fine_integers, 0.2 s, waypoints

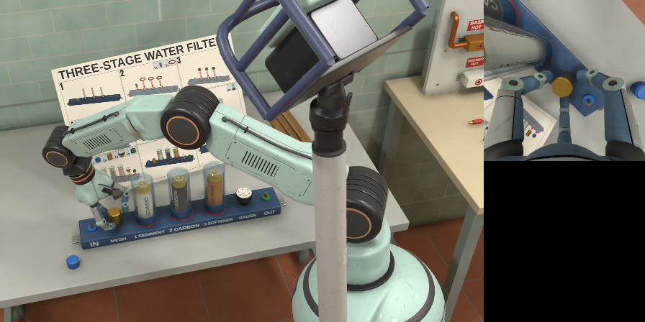R 559 113 68, -24 -24 -94, 50 80 -33, 44, tips 0 -30 146, 26 15 147, -26 16 147. Base. Camera -335 944 1266, 40 -64 -65, -85 -53 1
55920,11284,6768,-8252,-28248,4518,4443,0,-2985,14629,2624,1510,14661,-2623,1561,14663,0,0,0

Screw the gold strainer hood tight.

55842,11271,6871,-1664,-28801,3872,4445,0,-2994,14627,2613,1504,14666,-2666,1558,14641,-50,31,3
